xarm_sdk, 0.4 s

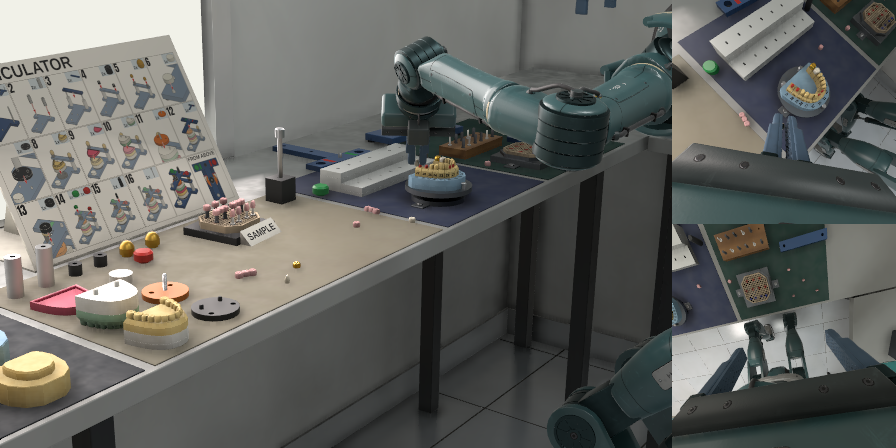R 325 -136 291, 0 0 -100, 0 -100 0, 110. L 393 345 97, 32 -49 -81, -83 -55 0, 7. Base. Camera -544 1789 553, 57 -76 -31, -80 -61 0
right.set_servo_cartesian([325.3, -135.6, 290.9, -180.0, 0.0, -0.1])
right.set_gripper_position(850)
left.set_servo_cartesian([393.0, 344.8, 97.4, -179.8, -35.8, -56.6])
left.set_gripper_position(51)
base.move(0.0, 0.0, 0.0)

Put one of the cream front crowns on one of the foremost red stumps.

right.set_servo_cartesian([325.4, -135.5, 290.8, -180.0, 0.0, -0.1])
left.set_servo_cartesian([388.2, 282.1, 100.6, -180.0, -36.3, -73.9])
left.set_gripper_position(55)
